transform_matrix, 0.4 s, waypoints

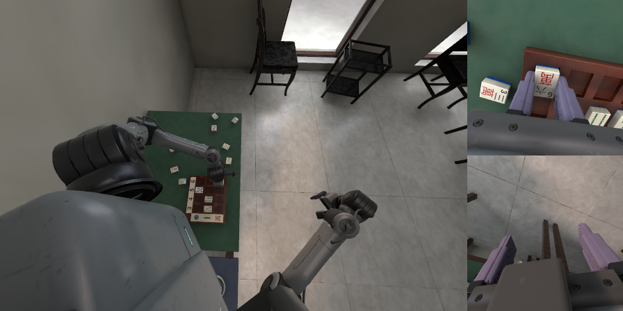R 536 -119 218, 0 0 -100, 0 -100 0, 94. L 215 246 44, 0 0 -100, -54 -84 0, 31. Base. Head 59 69. Camera 189 48 928, 19 31 -93, 86 -51 0
right matrix: 1.000 0.000 0.000 0.536 0.000 -1.000 0.000 -0.119 0.000 0.000 -1.000 0.218; gripper: 0.094
left matrix: 0.842 -0.540 -0.003 0.215 -0.540 -0.842 -0.001 0.246 -0.002 0.002 -1.000 0.044; gripper: 0.031
base: 0.000 0.000 0.000
head: 1.035 1.200

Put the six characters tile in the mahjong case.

left matrix: 0.841 -0.541 -0.003 0.215 -0.541 -0.841 -0.002 0.246 -0.002 0.004 -1.000 0.042; gripper: 0.046
